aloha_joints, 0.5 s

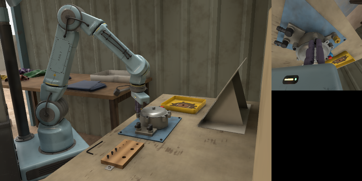R joints 33 14 -3 121 -5 56 -49, 382 -201 91, 2 13 -99, 16 98 13, 6. Torso joints 389. Base. Camera -103 -985 405, 51 83 -24, 85 -53 -4
[0.580, 0.246, -0.046, 2.118, -0.085, 0.986, -0.848, 0.09, 0.389, 0.000, 0.000, 0.000]

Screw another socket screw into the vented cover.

[0.480, 0.224, -0.075, 2.162, -0.210, 0.877, -0.637, 0.00, 0.389, 0.000, 0.000, 0.000]
